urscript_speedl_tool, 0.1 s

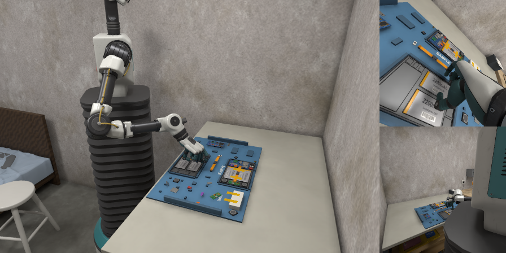R 28 650 1052, 0 100 -1, 95 0 -33, 31, tips 16 15 107, 17 78 108, 6 44 67, -10 42 58, -22 41 52. Base. Camera 682, 0 40 91, 100 0 0

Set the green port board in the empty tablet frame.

speedl(in_tool([-0.168, 0.103, 0.005, -0.03, -0.17, -0.78]), a=5)
rq_move(175)
set_thumb([0.000, 0.000, 0.000])
set_index([0.000, 0.000, 0.000])
set_middle([0.000, 0.010, 0.020])
set_ring([0.011, -0.030, 0.021])
set_little([0.012, 0.000, 0.037])
set_base([0.000, 0.000, 0.00])
